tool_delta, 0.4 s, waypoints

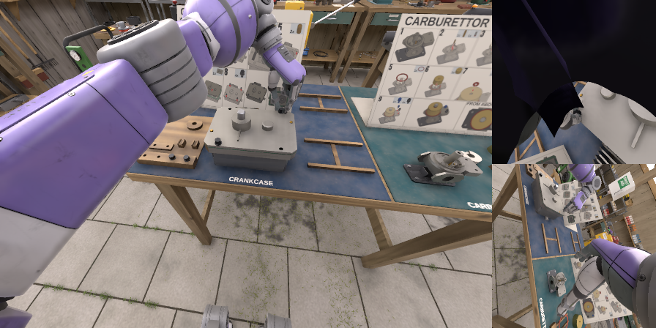R 413 112 110, 35 91 23, -54 0 84, 96, tips 15 -12 123, 21 106 124, 4 106 125, -13 107 122. L 98 250 403, 4 100 -3, -81 5 58, 1, tips 16 -35 123, 17 -57 126, 7 -45 63, -10 -43 56. Base. Camera 354, 0 77 63, 100 0 0

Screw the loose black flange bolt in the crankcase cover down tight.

R500500500t500500500 L499500499499500496499t500500500i500501500m500500500r500500500 B500500500
